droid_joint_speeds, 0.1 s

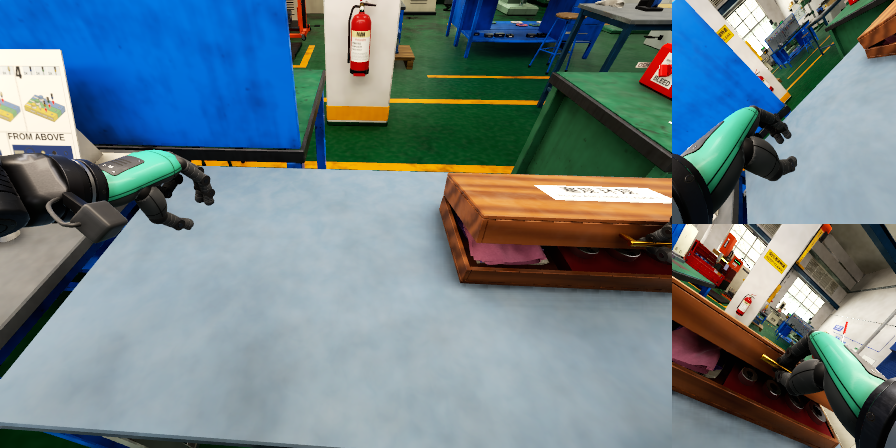R joints 118 121 -122 129 17 -14 58, 464 -429 122, 63 0 -77, 77 -1 63, 0, tips 16 43 123, 25 50 126, 6 47 123, -10 43 56, -22 42 51. L joints 61 96 -55 138 56 -37 43, 466 244 153, 33 -11 -94, -89 31 -34, 29, tips 15 -25 124, 24 -69 125, 6 -69 125, -10 -41 66, -22 -40 59. Torso joints 229. Base. Head 4 36. Camera 150 6 443, 72 6 -70, 7 -100 -1

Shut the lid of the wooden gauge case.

[0.20, 0.11, -0.26, 0.00, -0.19, 0.05, 0.02, 1.00, 0.000, 0.000, 0.000, 0.000, 0.000, 0.000, 0.000, 0.000, 0.000, 0.000, 0.000, 0.000, 0.000, 0.000, 0.000, 0.00, 0.00, 0.00, -0.01, 0.00, 0.00, -0.01, 0.70, 0.000, 0.000, 0.000, 0.000, 0.000, 0.000, 0.000, 0.000, 0.000, 0.000, 0.000, 0.000, 0.000, 0.000, 0.000, 0.000, 0.000, 0.000, 0.00, 0.00, 0.00]
